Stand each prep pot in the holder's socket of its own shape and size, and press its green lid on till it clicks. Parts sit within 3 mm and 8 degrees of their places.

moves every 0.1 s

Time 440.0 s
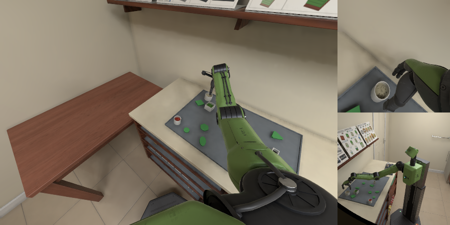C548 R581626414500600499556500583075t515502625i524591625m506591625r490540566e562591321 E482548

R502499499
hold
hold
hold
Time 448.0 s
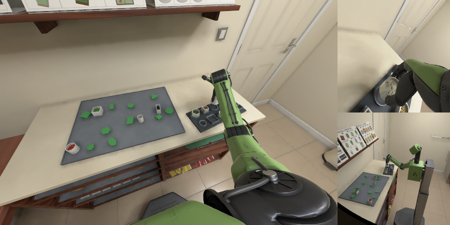C548 R581626391500600499576500565049t515513624i524577625m506577625r490543556e572606307 E482548

R503522497500501500500
R502519498500501500500
R500515499
R500512500
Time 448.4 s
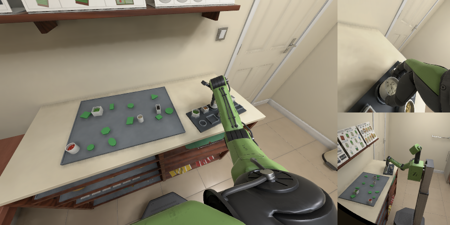C548 R581633390500600499577500564049t515513624i524577625m506577625r490543556e573608305 E482548

R500511500500499500500
R500511500
R499511500
R500510500
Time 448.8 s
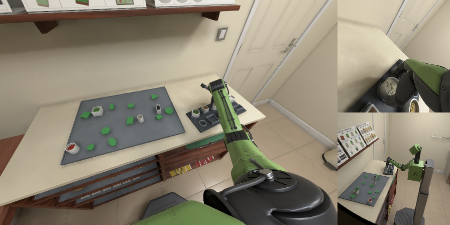C548 R581638390500600499576501565049t516513624i524577625m506576625r490543556e572610303 E482548

R500506500
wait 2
R500501500t501517498i499492499m500493498
R500500500t500506500i500497500m500498500
Rt500499500i500501500m500501500
R500498500t500498500i500502500m500502500
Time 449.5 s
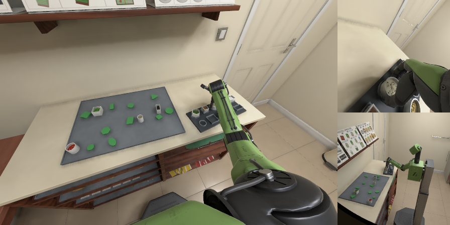C548 R581638390500600500576501565050t515512624i524577625m506577625r490543556e572610303 E482548

R499488500t500497500i500503500m500503500
R497477499t500496500i500504500m500504500
R488470494500496499500t500496500i500507500m500507500r500498504
R476471489500492498500t500499500r500499505
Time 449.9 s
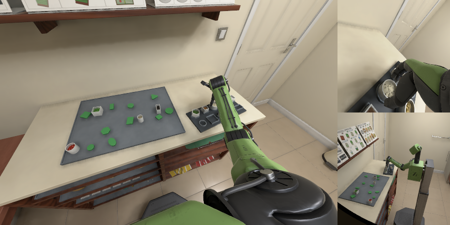C548 R579631389501600499575500566060t515507624i524582625m506582625r490542557e572609304 E482548

R464481484500489499500r500499505
R458492481500488500500r500499506
R459499481500488501500
R466500484500490501500r500499504
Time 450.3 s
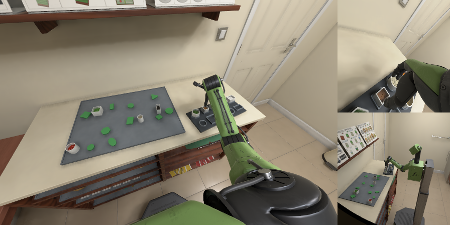C548 R564626382501600501564499577063t515507624i524586625m506586625r490541564e569614301 E482548

R479501491499494501500
hold
hold
R500500501500500500500
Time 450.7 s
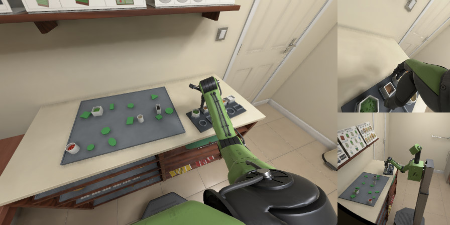C548 R559626380501600500560500580063t515507624i524586625m506586625r490540566e567616300 E482548

B500500501
B499500507
B496500518
R499500500 B493500532
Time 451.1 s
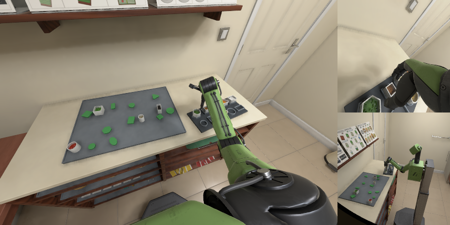C548 R559626380501600500559500580063t515508624i524586625m506586625r490540566e566616300 E482548

B491500544
R498499499500499500500 B489499556
B487499566
R499500500 B485499573
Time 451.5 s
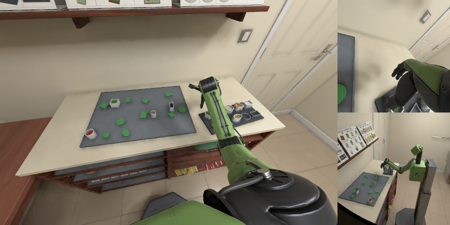C548 R559626380501600500559500581063t515508624i524586625m506586625r490540566e566616300 E482548

B484499577
R499500500 B483499581
B484499583
B484499581
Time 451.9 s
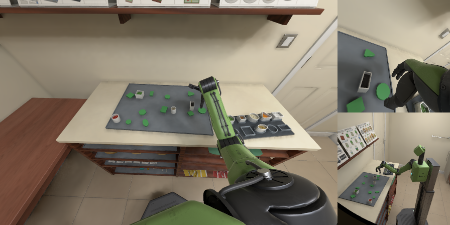C548 R558626380500600500559500581063t515508624i524586625m506586625r490540566e564616302 E482548

B484499577
B485499570
R501499499 B488499563
B490499552
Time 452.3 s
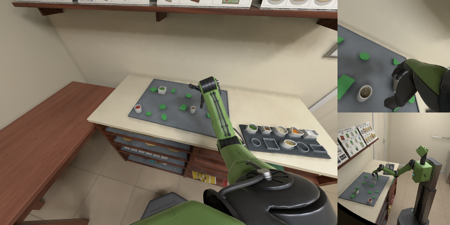C548 R558626380501600500559500581063t515508624i524586625m506586625r490540566e565616302 E482548

B492499540
B494500526
R501500499 B497500513
R502500500500501500500
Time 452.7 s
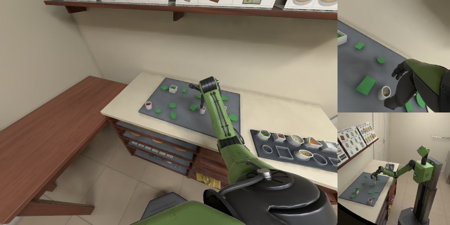C548 R559626380501600500559500581063t515508624i524586625m506586625r490540566e566616301 E482548

hold
hold
hold
hold
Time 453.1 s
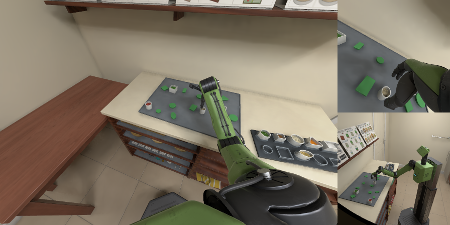C548 R559626380501600500559500580063t515508624i524586625m506586625r490540566e566616301 E482548

R501508499t500505500i500495500m500495500
R501516499t500506500i500497500m500498500r500500499
R502520499t500503500i500497500m500497500r499500500
R501516499t500505500i500497500m500497500r500500499
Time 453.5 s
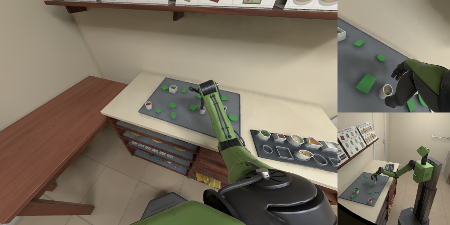C548 R560631380501600500559500580056t515512624i524583625m506583625r490540566e567617298 E482548

R500510499t500512499i499493500m500493499r500500498
Rt500503500i500498500m500499500r501500500
Rt499496500i500501500r500500501
R500500500
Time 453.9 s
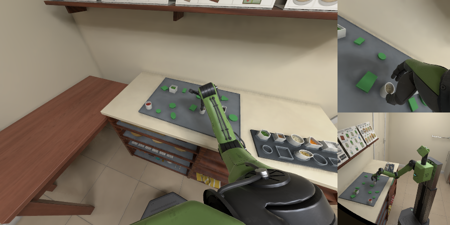C548 R560633380500600500559500580048t515517624i524579625m506580625r490540565e567618297 E482548

R500502500t500496500
R500508500500500500500i500501500
R499515500500499501500
R499515500
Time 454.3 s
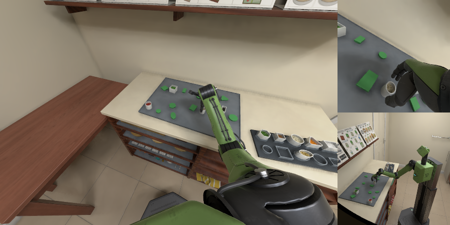C548 R560636380500600500559500581053t515513624i524581625m506581625r490540566e567619296 E482548

R499510500
R500504500
hold
hold
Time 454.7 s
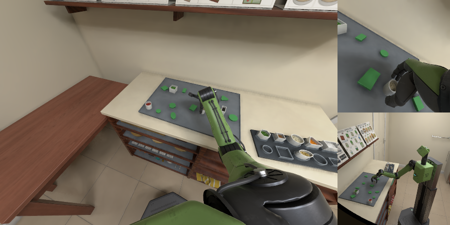C548 R560639380500600500559500581053t515513624i524581625m506581625r490540566e567620295 E482548

hold
Rt500505500i500495500m500495500
hold
Rt500505500i500495500m500495500
Rt500504500i500495500m500495500
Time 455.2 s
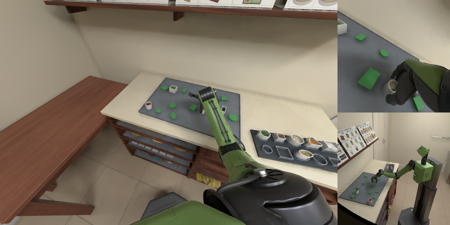C548 R560639380500600500559500581044t515517624i524576625m506576625r490540566e567620295 E482548

Rt500504500i500495500m500495500
Rt500504500i500495500m500495500
Rt500504500i500495500m500495500
Rt500504500i500495500m500495500
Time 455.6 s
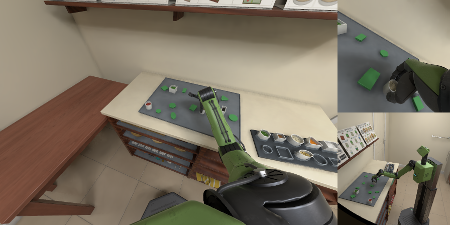C548 R560639380500600500559500581032t515522624i524569625m506569625r490540566e567620295 E482548

Rt500504500i500495500m500495500
Rt500501500i500499500m501500500
Rt500508498i499497499m500497499r500500499
Rt501516496i499493498m500494497r500500497
Rt502521494i499490497m499491496
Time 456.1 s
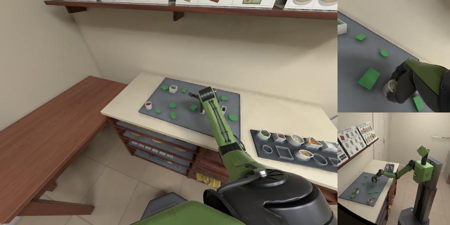C548 R560639380500600500559500581029t515523624i524568625m506568625r490540565e567620295 E482548

Rt501519495r500500497
Rt501519495i498489497m500490497r500500497
hold
Rr500500497
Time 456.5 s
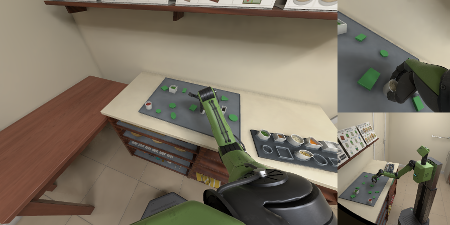C548 R560639380500600500559500581027t515525624i524567625m506567625r490540561e567620295 E482548

hold
Rr500501497
hold
R500492500
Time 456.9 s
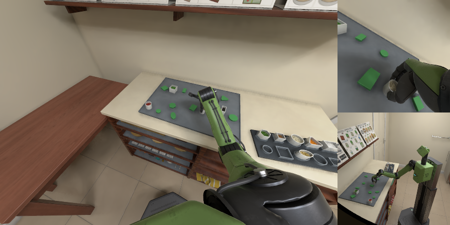C548 R560639380500600500559500581028t515524624i523567625m506567625r490541558e567620295 E482548

R500478500500501499500r500501499
R500465498501502499500
R500460494500503499500
R500469492r500501499
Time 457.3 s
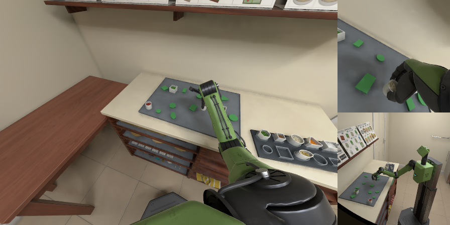C548 R560627379501600500561499580028t515524624i523567625m506567625r490542557e568617299 E482548

R500484495500502500500
R500496499500501500500
hold
hold
